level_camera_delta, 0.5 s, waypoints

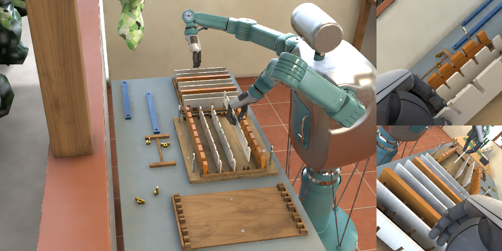R 55 1039 2054, 0 100 0, 17 0 -99, 19, tips 15 30 124, 23 63 125, 6 64 126. L 207 1015 1524, -1 100 4, 99 0 17, 0, tips 15 -40 125, 23 -55 125, 6 -55 125. Base. Camera 1933, 1 56 83, 100 -2 0

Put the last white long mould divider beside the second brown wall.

R500500500500500500499t500500500i500500500m500500499 L500520501500499500500t501483494i498508497m500508496 B500500500
